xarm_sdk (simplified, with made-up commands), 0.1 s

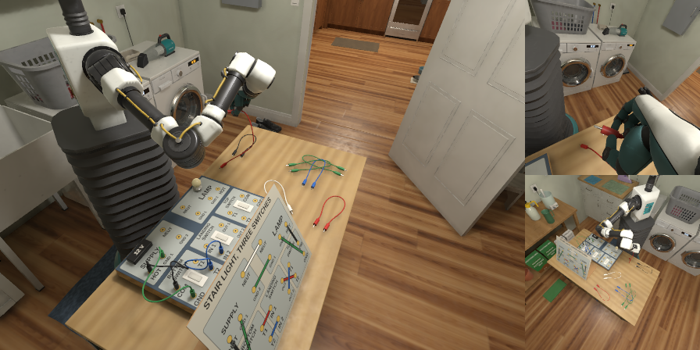R 343 -314 285, -30 11 -95, 36 93 -1, 0, tips 18 36 105, 19 57 106, 7 45 62, -10 44 56, -22 42 51. Base. Camera -116 -1119 830, 44 59 -67, 81 -58 3
arm.set_servo_cartesian([342.6, -313.7, 285.5, -179.6, -18.8, 158.6])
arm.set_gripper_position(3)
arm.move_thumb(18.2, 35.6, 105.4)
arm.move_index(18.7, 56.7, 106.5)
arm.move_middle(6.5, 45.1, 62.4)
arm.move_ring(-10.0, 43.6, 55.7)
arm.move_little(-22.3, 42.1, 51.0)
base.move(0.0, 0.0, 0.0)

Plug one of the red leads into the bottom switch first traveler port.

arm.set_servo_cartesian([360.4, -312.2, 319.9, -179.3, -14.6, 157.4])
arm.set_gripper_position(0)
arm.move_thumb(20.5, 51.5, 96.0)
arm.move_index(22.0, 42.2, 97.5)
arm.move_middle(6.5, 44.4, 63.0)
arm.move_ring(-10.2, 43.9, 55.2)
arm.move_little(-21.4, 41.4, 50.7)
